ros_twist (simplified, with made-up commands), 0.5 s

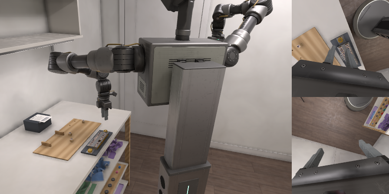R 419 -447 491, 0 0 -100, 0 100 0, 110. L 354 322 126, 0 0 -100, -94 -33 0, 30. Base. Camera -763 423 742, 87 -29 -39, -29 -95 4

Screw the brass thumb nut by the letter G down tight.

right_twist: {linear: {x: 0.000, y: 0.000, z: 0.000}, angular: {x: 0.00, y: 0.00, z: 0.00}}
right_gripper: {position: 0.110}
left_twist: {linear: {x: -0.001, y: 0.000, z: 0.022}, angular: {x: 0.00, y: 0.00, z: 0.00}}
left_gripper: {position: 0.060}
cmd_vel: {linear: {x: 0.000, y: 0.000}, angular: {z: 0.000}}
